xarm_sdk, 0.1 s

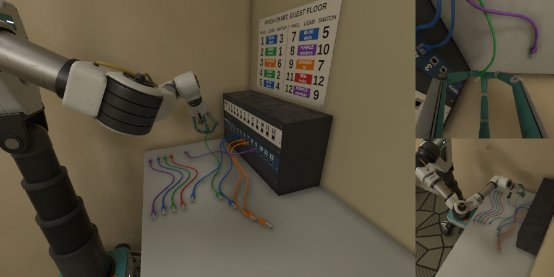R 611 166 924, 32 47 -82, -77 63 6, 7, tips 0 -20 198, 4 2 200, -4 1 200. Base. Camera 395 -685 1262, 22 89 -40, 96 -27 -6
arm.set_servo_cartesian([610.7, 166.0, 923.6, 176.0, 34.5, -131.6])
arm.set_gripper_position(32)
arm.move_thumb(0.0, -20.5, 198.4)
arm.move_index(4.4, 1.8, 199.8)
arm.move_middle(-3.7, 0.9, 199.7)
base.move(0.0, 0.0, 0.0)

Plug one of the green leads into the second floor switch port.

arm.set_servo_cartesian([633.4, 162.5, 946.1, 176.6, 37.0, -142.8])
arm.set_gripper_position(58)
arm.move_thumb(0.0, -12.0, 196.1)
arm.move_index(-10.3, -6.1, 193.4)
arm.move_middle(11.0, -6.1, 193.5)
base.move(-0.1, 0.0, 0.0)
